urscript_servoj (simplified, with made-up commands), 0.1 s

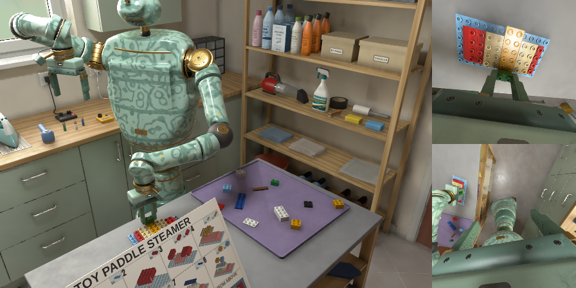R joints 126 25 -99 99 -96 111 -145, 403 -85 445, 0 0 -100, 0 -100 0, 110. L joints 48 32 -63 85 87 -104 133, 466 203 51, 0 0 -100, 83 -56 0, 31. Torso joints 448. Base. Camera 1313 773 838, -83 -31 -45, -35 94 -1
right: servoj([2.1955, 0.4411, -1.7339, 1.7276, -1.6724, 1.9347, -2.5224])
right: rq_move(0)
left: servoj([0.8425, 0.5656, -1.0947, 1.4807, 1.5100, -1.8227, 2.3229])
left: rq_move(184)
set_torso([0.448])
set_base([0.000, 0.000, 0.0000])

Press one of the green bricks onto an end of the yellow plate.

right: servoj([2.1971, 0.4420, -1.7331, 1.7292, -1.6719, 1.9354, -2.5219])
left: servoj([0.8413, 0.5674, -1.0963, 1.4873, 1.5092, -1.8232, 2.3279])
left: rq_move(149)
set_base([0.000, 0.000, -0.0002])
